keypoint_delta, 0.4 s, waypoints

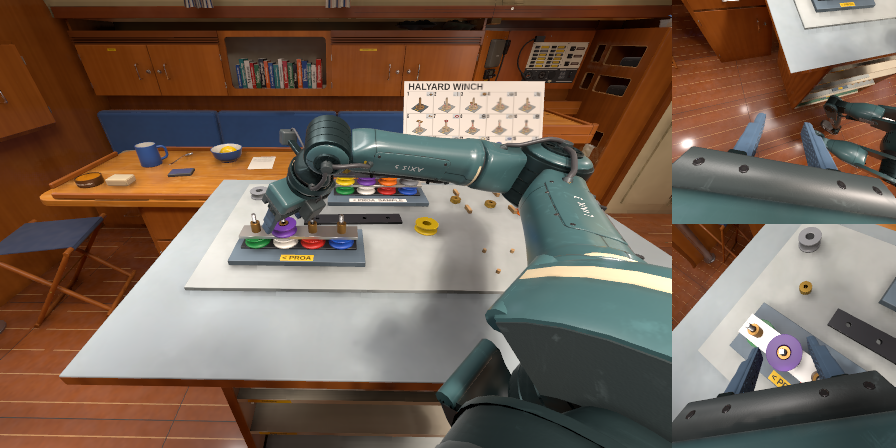R -100 287 451, -43 81 40, 68 0 73, 63. L -465 196 30, 28 81 52, 88 0 -47, 50. Base. Head -40 33. Camera 369, 0 55 83, 100 0 0

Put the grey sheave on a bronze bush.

R474458553499503493508503503 L500500501500500499500500499 B500500500
